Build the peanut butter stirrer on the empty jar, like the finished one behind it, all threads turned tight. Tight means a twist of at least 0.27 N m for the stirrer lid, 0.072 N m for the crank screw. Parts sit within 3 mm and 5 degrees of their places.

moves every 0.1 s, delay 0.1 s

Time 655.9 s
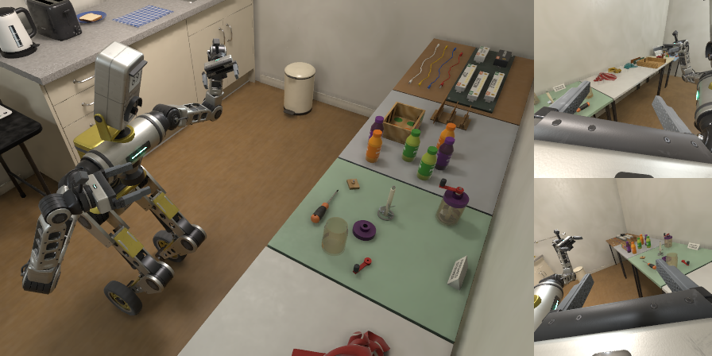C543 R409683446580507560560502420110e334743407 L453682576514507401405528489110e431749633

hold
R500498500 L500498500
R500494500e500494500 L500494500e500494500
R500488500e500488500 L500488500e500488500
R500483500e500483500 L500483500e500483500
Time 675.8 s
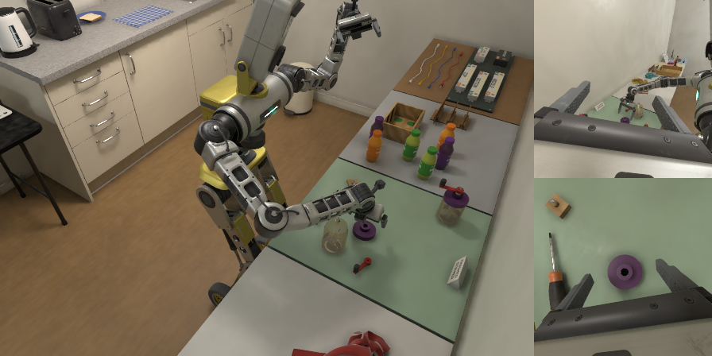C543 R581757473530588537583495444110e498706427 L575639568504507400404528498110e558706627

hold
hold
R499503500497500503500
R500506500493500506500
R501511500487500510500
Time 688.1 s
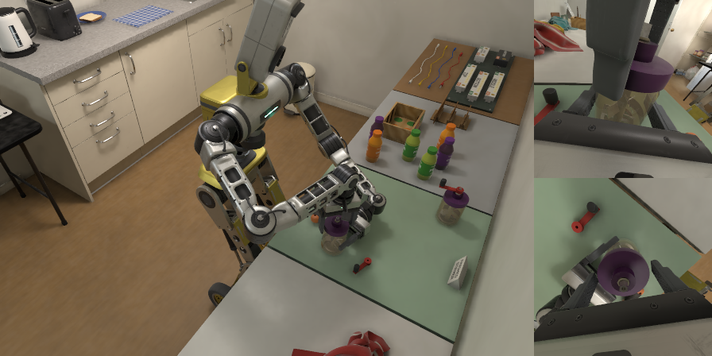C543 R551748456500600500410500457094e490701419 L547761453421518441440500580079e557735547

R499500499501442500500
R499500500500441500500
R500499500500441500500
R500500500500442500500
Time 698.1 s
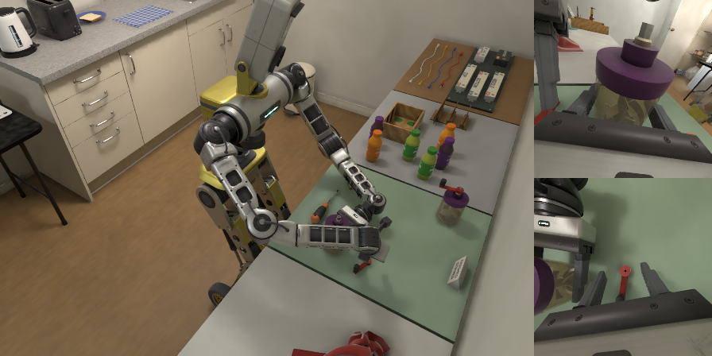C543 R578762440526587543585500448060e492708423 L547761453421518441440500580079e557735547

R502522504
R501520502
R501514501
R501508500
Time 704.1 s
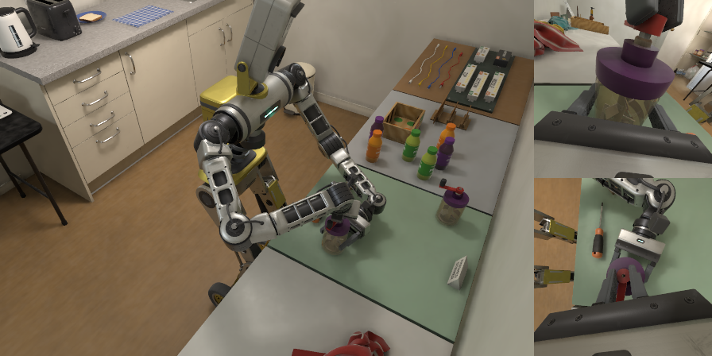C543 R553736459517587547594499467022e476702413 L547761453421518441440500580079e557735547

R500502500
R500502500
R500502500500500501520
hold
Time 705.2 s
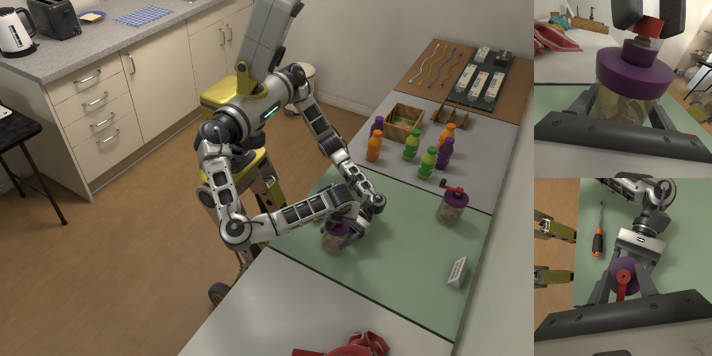C543 R553737459517587547594500467042e476702413 L547761453421518441440500580079e557735547

hold
hold
L503499502
L509498506
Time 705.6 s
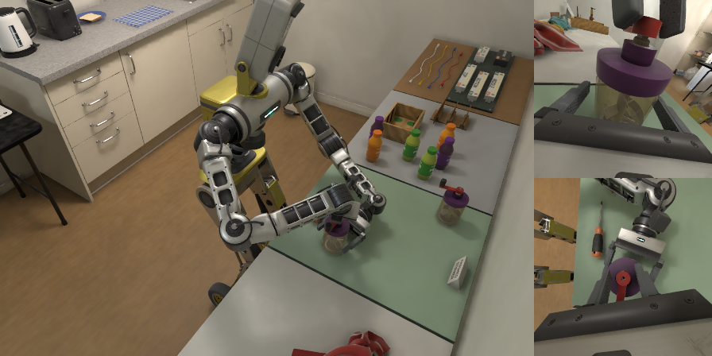C543 R553737459517587547594500467042e476702413 L547761453421517441440500580110e557735547

L517497513
L525495521502500499500
L529495530509499498460
L528496539519496497460e516498536
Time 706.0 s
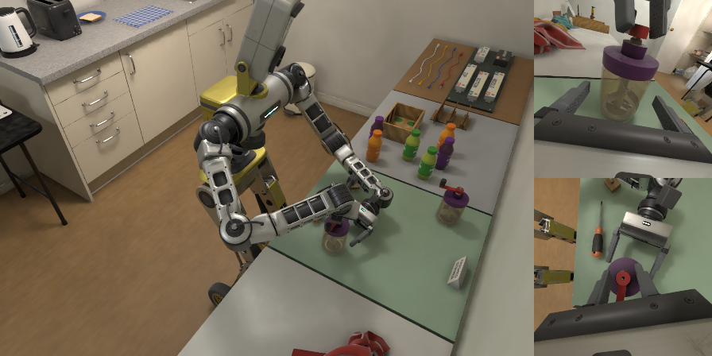C543 R553737459517587547594500467042e476702413 L558759462422522442440496580095e562733554

L524499546529493496460
L520501552537488494462
L517502556542484492500
L516502558543479491500
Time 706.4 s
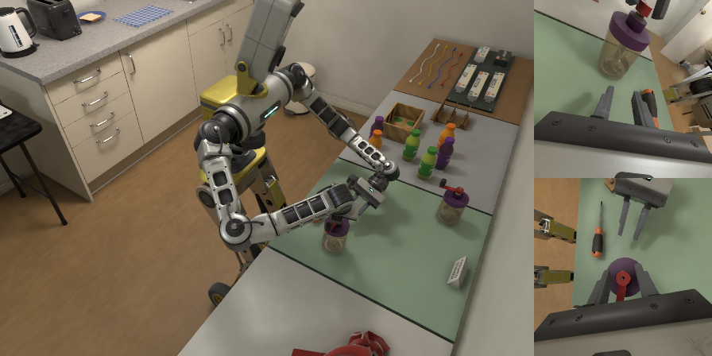C543 R553737459517587547594500467042e476702413 L566759482433553449428468562032e568731570

L517501559541475488500
L517500561539472486500e510475540
L518499561536469484500e506477534
L519499560532467481500e503479530
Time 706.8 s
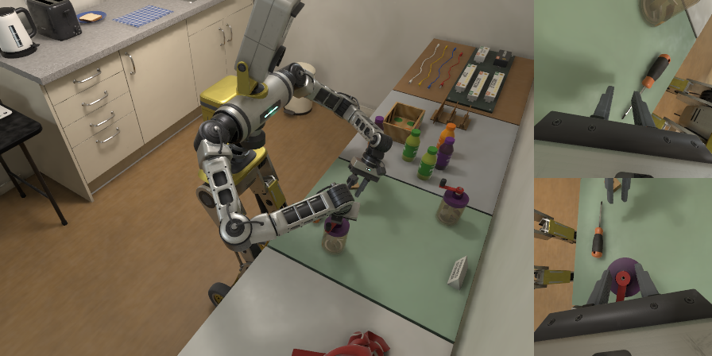C543 R553737459517587547594500467042e476702413 L574759509464589472407464505032e575720591

L517501554526469481500
L513506543519475484500
L509510529512483488500
L505510514506491494500
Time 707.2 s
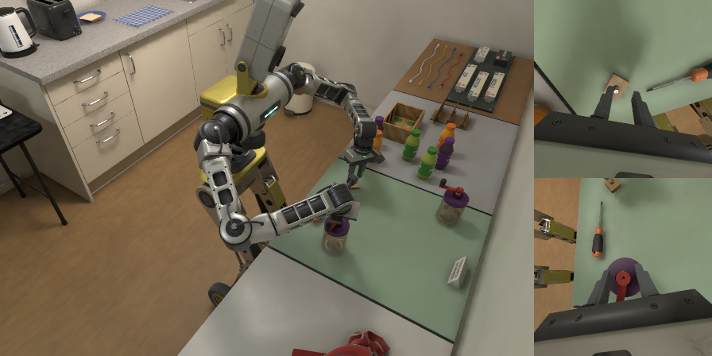C543 R553737459517587547594500467042e476702413 L581761530496600497410495457032e575712603

L501508505502497498500
hold
hold
hold
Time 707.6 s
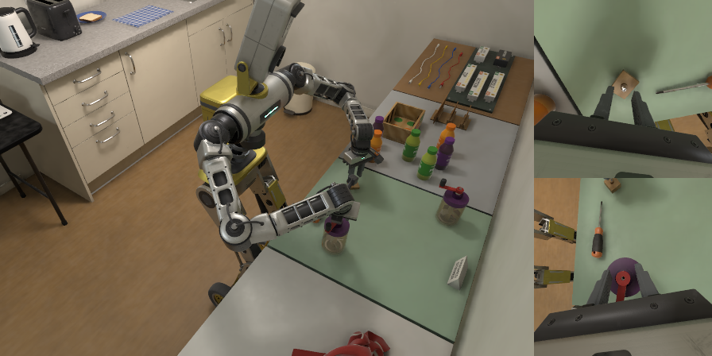C543 R553737459517587547594500467042e476702413 L582763532500600500412500452032e574712604

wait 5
L499506499
L499512499
L499513500
L499510500
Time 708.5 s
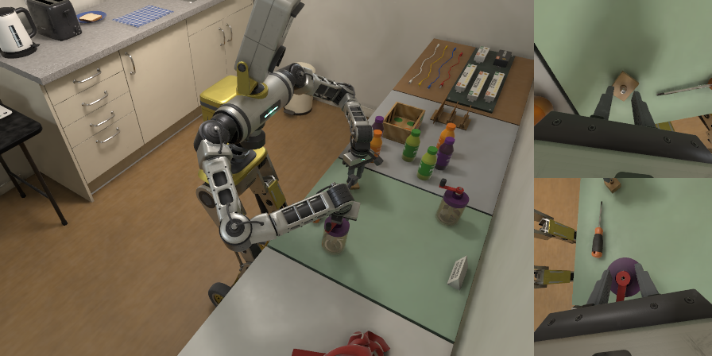C543 R553737459517587547594500467042e476702413 L582766532500600500412500452032e574713604

L499506500
hold
hold
L500499500500500500468
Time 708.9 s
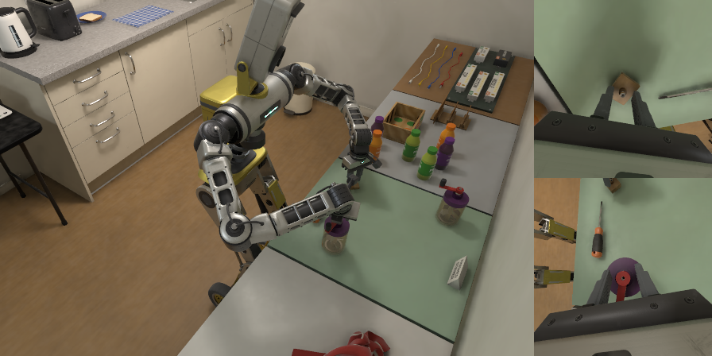C543 R553737459517587547594500467042e476702413 L581769532500600500412500452032e573714604

hold
hold
hold
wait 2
R500494500500500499500 L500497500
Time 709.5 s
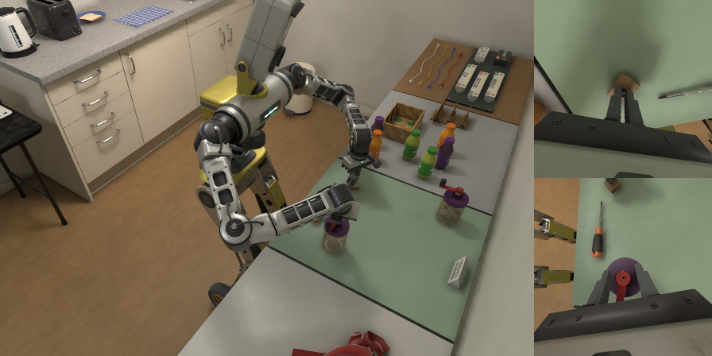C543 R553737459517587547594500467042e476702413 L581769532500600500412500452008e573714604

R499488499501501498500 L500492499
R495483494506504495500 L499483495500498500500
R490481488513508491503 L496475489500495500500
R484487480522513486500 L490471476500490500500
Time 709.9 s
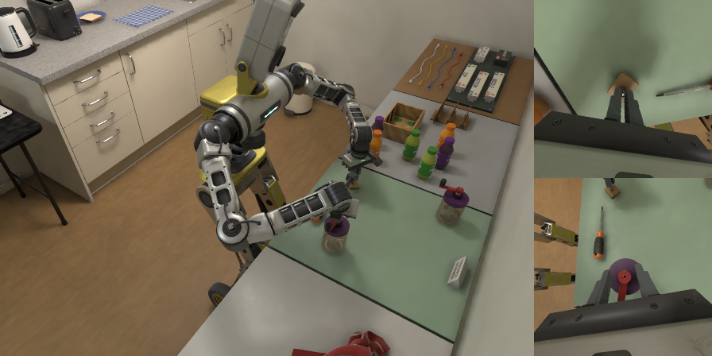C543 R552732458521584550593498464042e472701412 L581765531500600500413500451008e574713603

R479493474528515483500 L485471463500485500500e516501459
R477498471531515482500 L481473453501481500500e522491449
R478500472531513483500 L480476449501478500500e522482443
R484501477524510487500 L480478447500477500500e519476442
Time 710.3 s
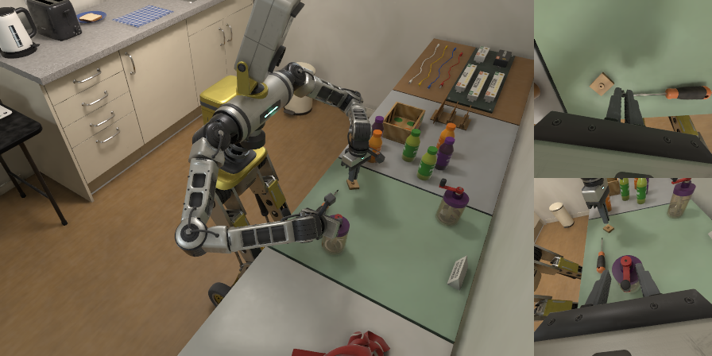C543 R544729447550551569583495444045e444705412 L575752516500600500425500434008e581713587

R490500485516506492500 L479479446499477500500e514470442
R495500493508502496500 L479478447499477501500e509464443
L479477447499477501500e501466443
L479477446500476500500e492476444
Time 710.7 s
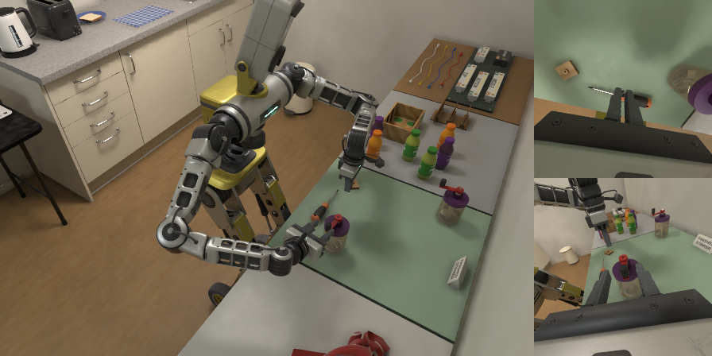C543 R538729440563525573576500435045e434708416 L565742493500600500452500412008e587700560

L479478446500477500500e486476446
L479479448499478500500e481477449
L480481450499478500500
L484490459499482500500
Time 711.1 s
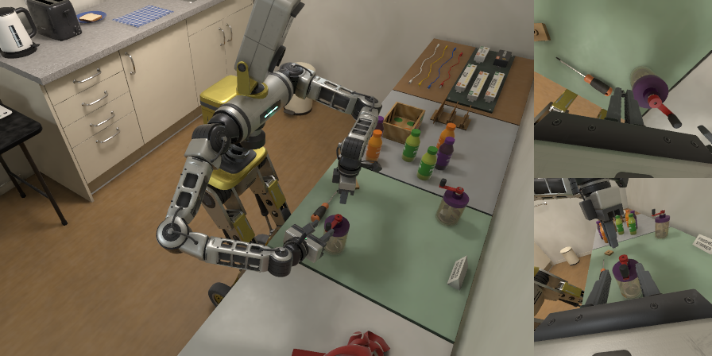C543 R538729440563524574576500435045e434708416 L556732469500600501486501401008e581688536

L489498470499487500500
L495504484499493500500
L498506494
hold
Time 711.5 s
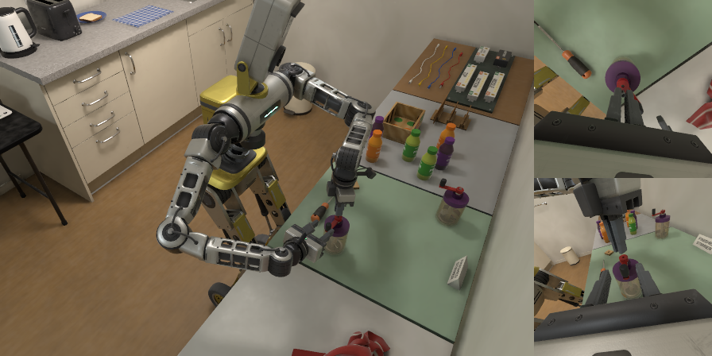C543 R538729440563525574576500435045e434708416 L551730455500600500506500400008e573686523

L500502500500500500500
hold
hold
hold
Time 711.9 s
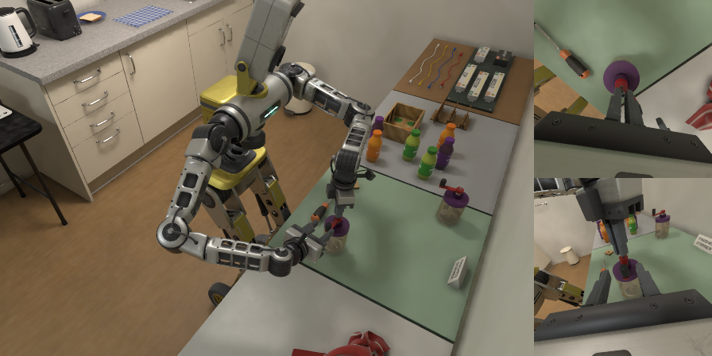C543 R538729440563525574576500435045e434708416 L551732455500600500507500400008e572686523

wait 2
R501502502 L501501502
R503505504 L502503503
R507508508 L503506502
R510510510 L502507501
R511509512 L501507501
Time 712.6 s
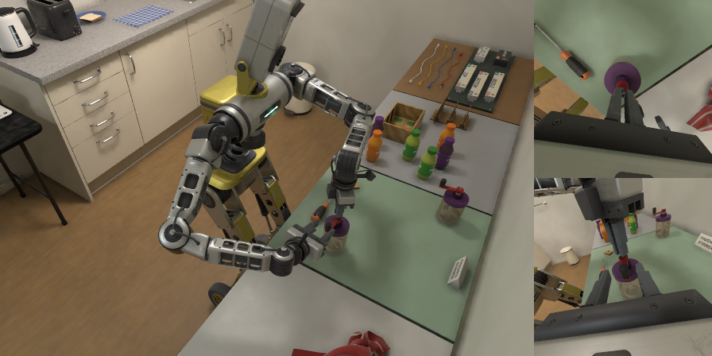C543 R540731442563525574576500435045e435710416 L551733456500600500506500400008e573687524

R510508512 L500505501
R508505510 L500503500
R505502506
R502501503
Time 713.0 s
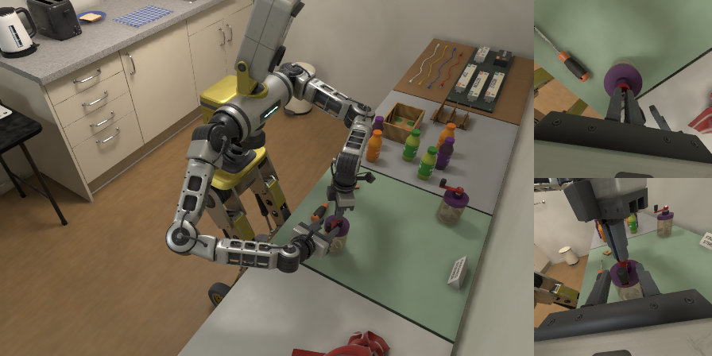C543 R545734447563525574576500435045e439714417 L552735456500600500507500400008e573688525

hold
hold
R500500500500500500475
hold
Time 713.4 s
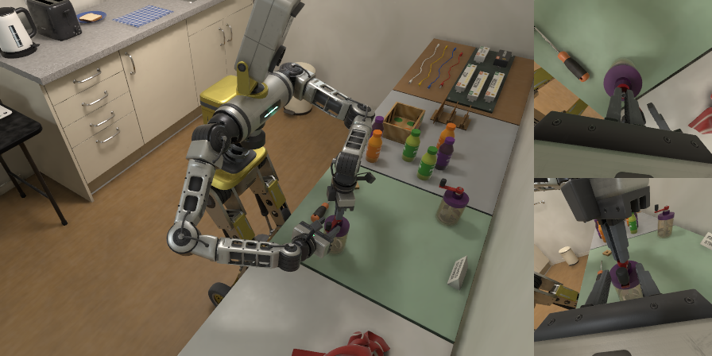C543 R545734448563524574576500435043e439714417 L551735456500600500507500400008e573688524

hold
hold
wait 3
L500501500500504500500
L500501500500524500500
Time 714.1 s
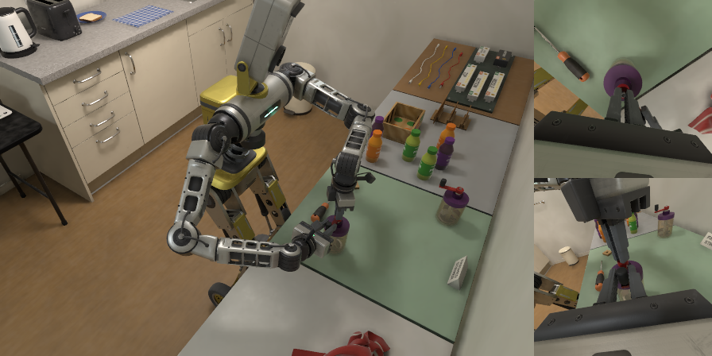C543 R545734448563524574576500435020e439714417 L551735456500600500507500400008e573688524

L500501500500545500500
R500500499 L501501500500554500500
L501501500500556500500
L500501500500556500500
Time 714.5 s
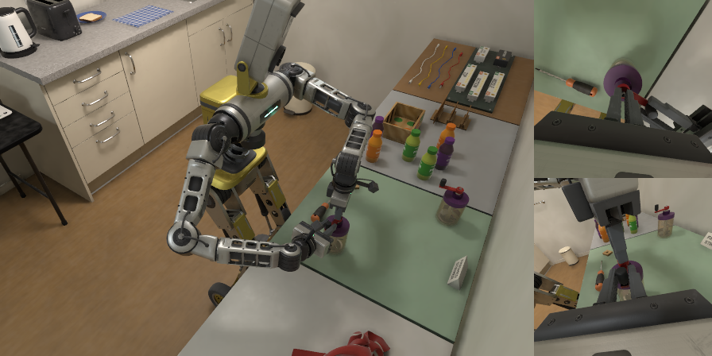C543 R545734448563524574576500435020e439714417 L552735456500600500452500412008e574687524

L500501500500556500500
L500501500500556500500
L499501500500556500500
L499501500500556500500
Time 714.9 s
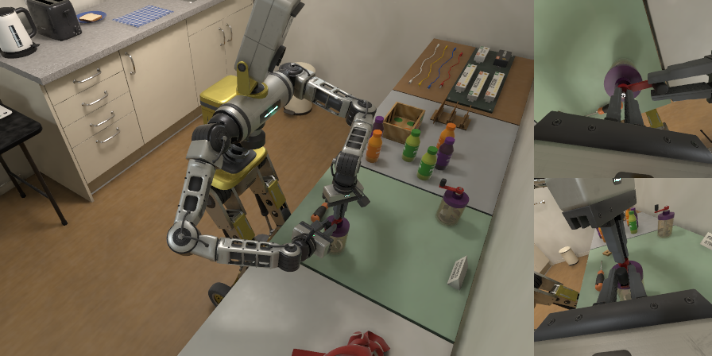C543 R545734448563524574576500435020e439714417 L552735456500600500402500479008e574685525

L500501500500557501500
L500501500500557501500
L500501500500556500500
L499501500500556500500
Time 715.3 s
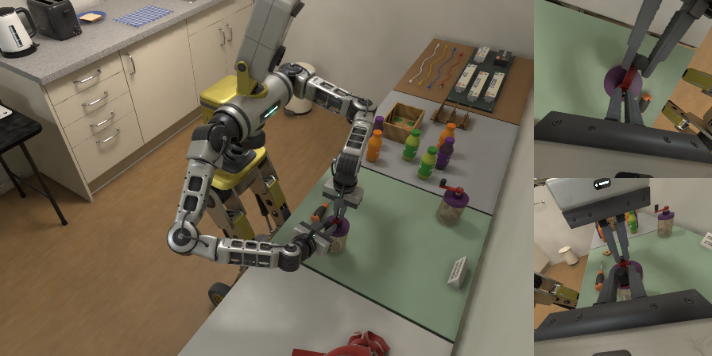C543 R545734448563525574576500435020e439714417 L552735456500600500420500560008e574683525

L499501500500556500500
L500501500500557500500
L500501500500557500500
L500501500500556500500
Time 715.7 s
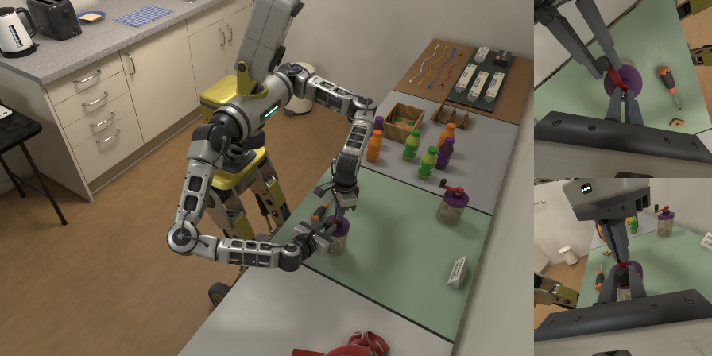C543 R545734448563525574576500435020e439714417 L552735456500600500493500600008e574682525

L499501500500556500500
R500500500 L499501500500556500500
L500501500501556500500
L500501500501557500500
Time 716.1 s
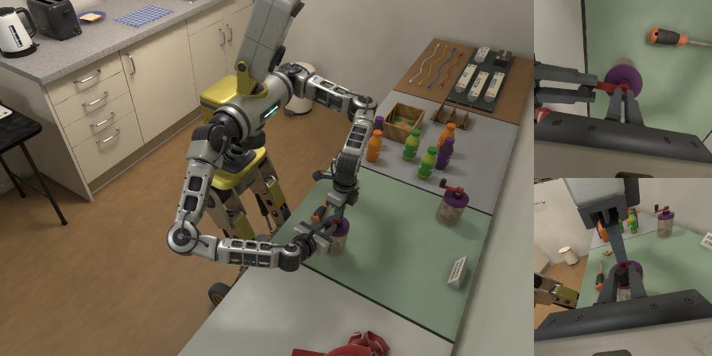C543 R545734448563524574576500435020e439714417 L552735456500600500571500571008e575681525

L500501500500553500500
L500501500500533500500
L500501500
hold
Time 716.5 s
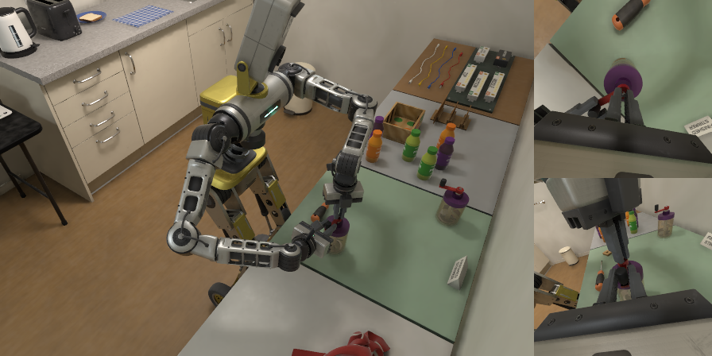C543 R545734448563524574576500435020e439714417 L552735456500600500600500507008e574680524

hold
L500501500500500500510
L500501500500500500508
hold
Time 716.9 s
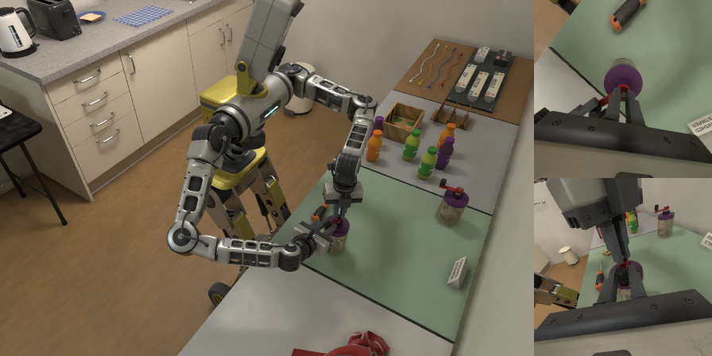C543 R545734448563524574576500435020e439714417 L552736456500600500600500506018e574680524

hold
L500500500500486500500e500506501
L500500500500462500500
L500500500500447500500
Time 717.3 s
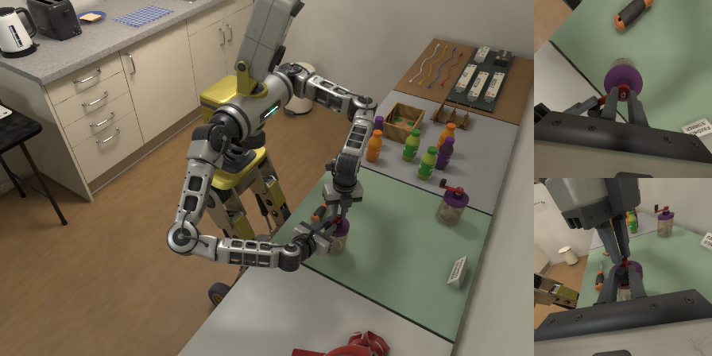C543 R545734448563525574576500435020e439714417 L552735456500600500595500532016e574682525

L500500500500442500500
L500499500500441500500
L501500500500442500500
L500500500500442500500
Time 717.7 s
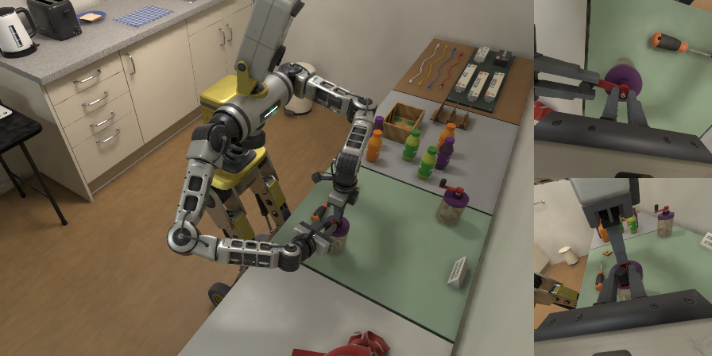C543 R545734448563524574576500435020e439714417 L552735456500600500545500589016e574682525

L500500500500441500500
L500500500500441500500
L500500500500442500500
L500500500500442500500
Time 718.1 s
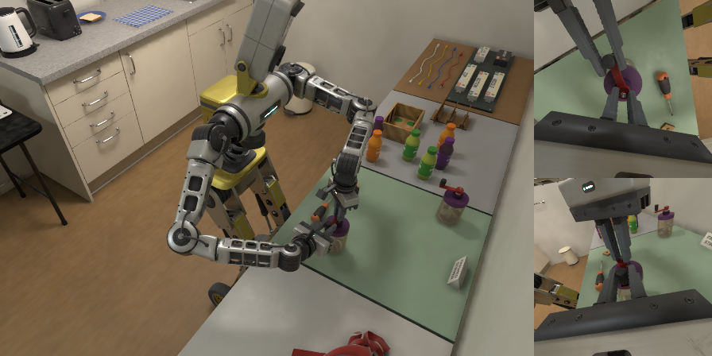C543 R545734448563524574576500435020e439714417 L552735456500600500459500591016e574683525

L500500500500442500500
L500500500500441500500
L500500500500441500500
L500500500500442499500
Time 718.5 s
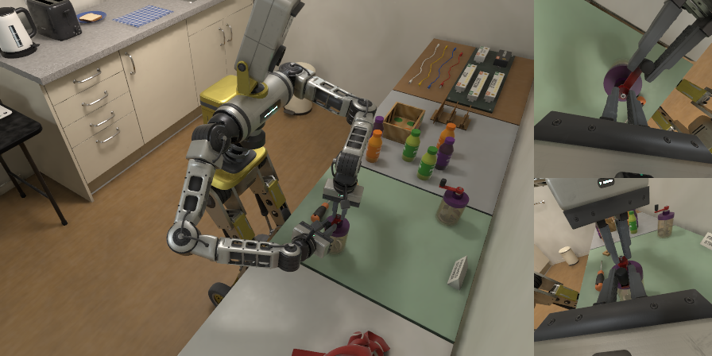C543 R545734448563524574576500435020e439714417 L552735456500600500403500525016e574684525

L500500500500442499500
L499500500500442500500
L499500500500441500500
L500500500500441500500
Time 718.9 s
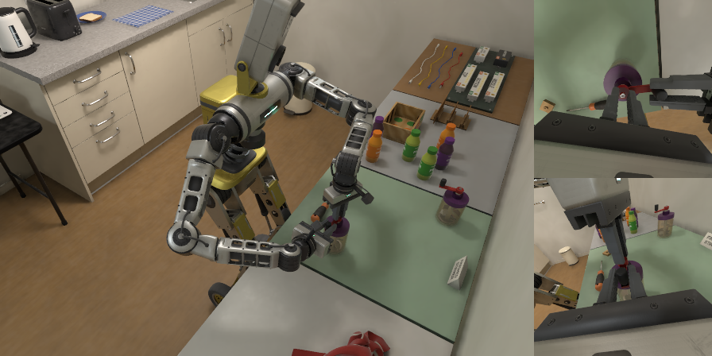C543 R545734448563524574576500435020e439714417 L551735456500600500427500432016e574685525

L500500500500442500500e499509501
L500500500500442500500
L500500500500441500500
L500500500500455500484
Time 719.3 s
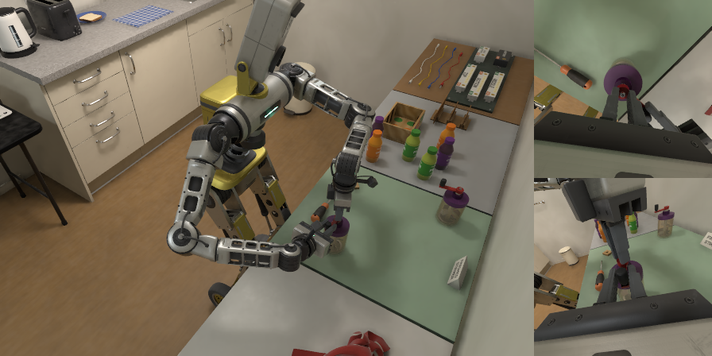C543 R545734448563524574576500435020e439714417 L551735456500600500496500400016e573688524

L500500500500479500500
L500500500
hold
L500500500500513500500
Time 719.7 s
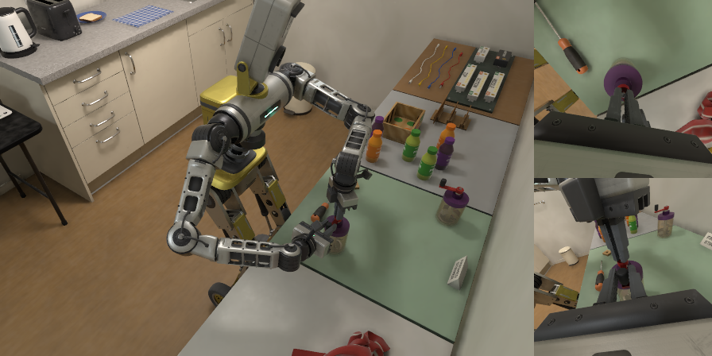C543 R545734448563524574576500435020e439714417 L551735456500600500526500403008e573689524

L500500500500537500500
L500500500500553500500
L501500500500558500500
L500500500500558500500
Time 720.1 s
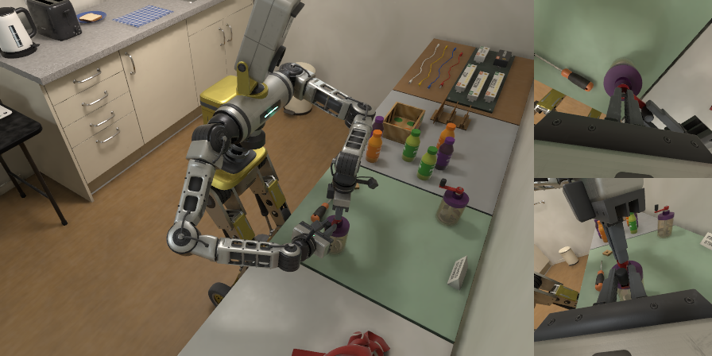C543 R545734448563524574576500435020e439714417 L552735456500600500457500410008e574687525

L500500500500558500500
L500500500500559500500
L500500500500559500500
L500500500500558500500
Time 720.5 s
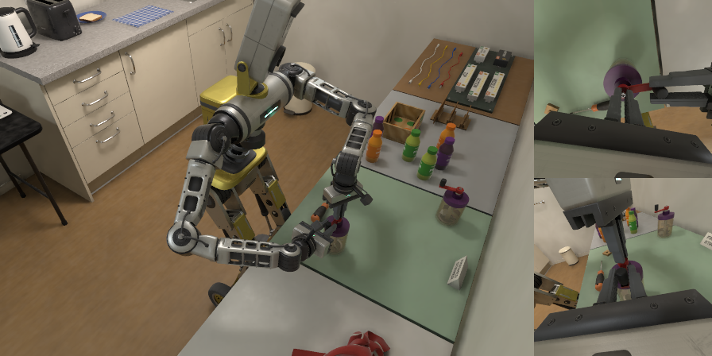C543 R545734448563524574576500435020e439714417 L552735456500600500406500466008e574685525

L500500500500558500500
L500500500500559500500
L500500500500559500500
L500500500500558500500
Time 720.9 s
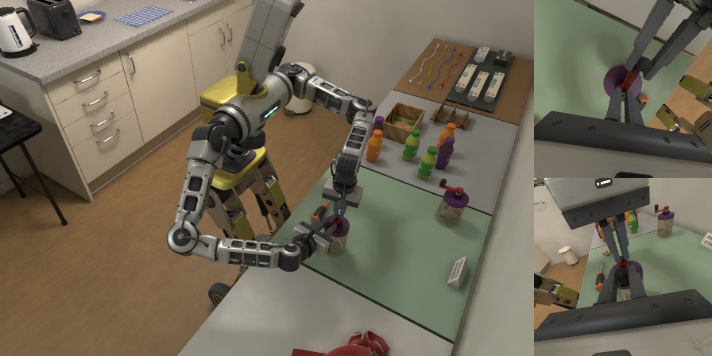C543 R545734448563524574576500435020e439714417 L552735456500600500415500552008e574683524

L500500500500558501500
L500500500500559501500
L500500500500559500500
L500500500500558500500
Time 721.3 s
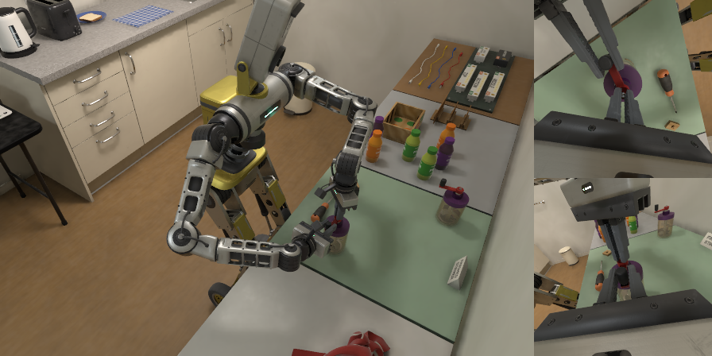C543 R545734448563524574576500435020e439714417 L552735456500600500498500600008e574682525

L500500500500558500500
L500500500500559500500
L500500500500559500500
L500500500500558500500
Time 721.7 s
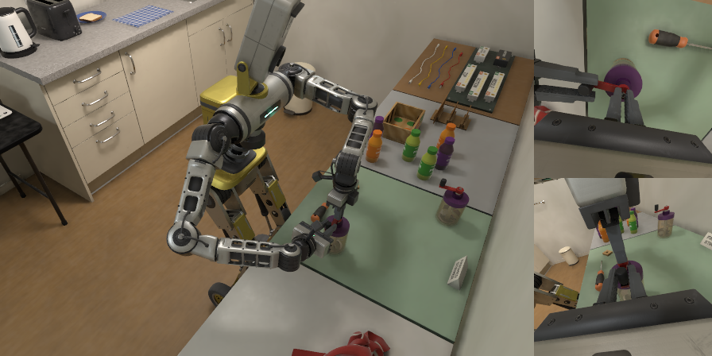C543 R545734448563524574576500435020e439714417 L552735456500600500577500564008e574681525

L500500500500558500500
L500500500500546500500
L500500500500522500500
hold
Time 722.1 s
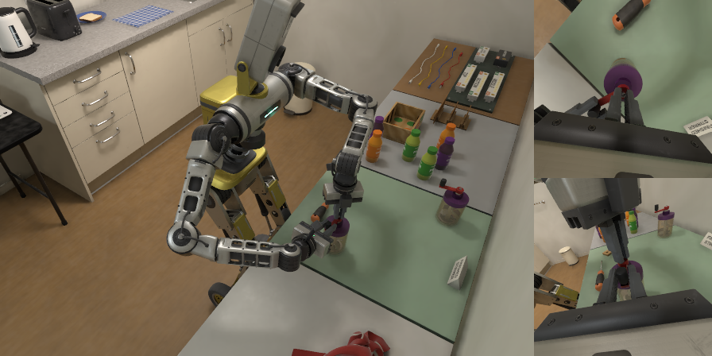C543 R545734448563524574576500435020e439714417 L552735456500600500600500507008e575680525

hold
L500500500500500500510
L500500500500500500508
hold
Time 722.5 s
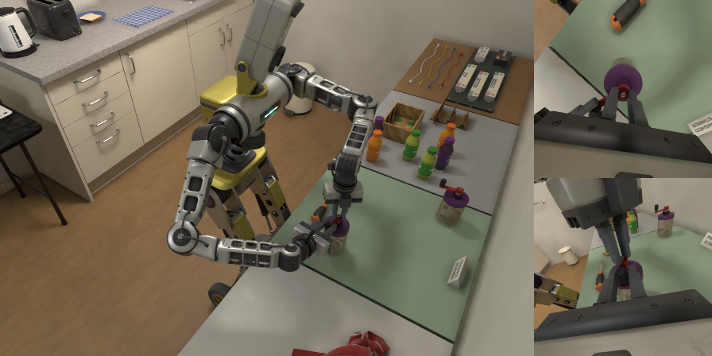C543 R545734448563524574576500435020e439714417 L552735456500600500600500506018e575680525

hold
L500500500500496500500
L500500500500475500500
L500500500500453500500e499504498
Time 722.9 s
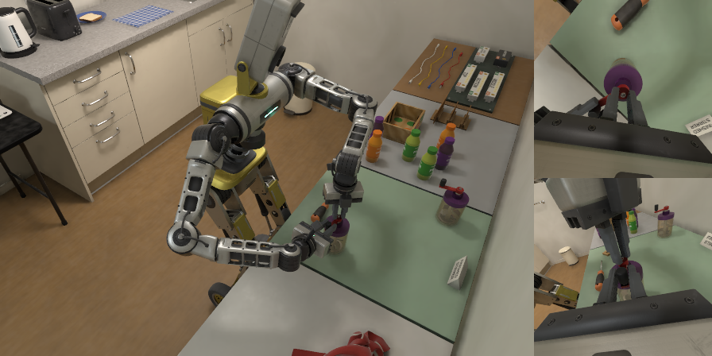C543 R545734448563524574576500435020e439714417 L552735456500600500597500522016e575680525

L500500500500444500500
L500500500500442500500
L500500500500441500500
L500500500500441500500
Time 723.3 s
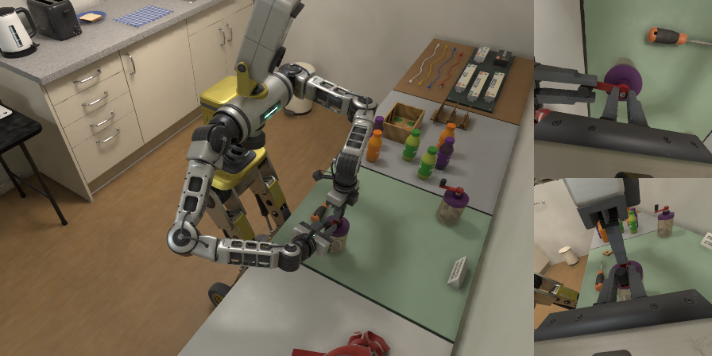C543 R545734448563524574576500435020e439714417 L552735456500600500555500584016e574681525

L500500500500442500500
L500500500500442500500
L500500500500442500500
L500500500500442500500e500507502
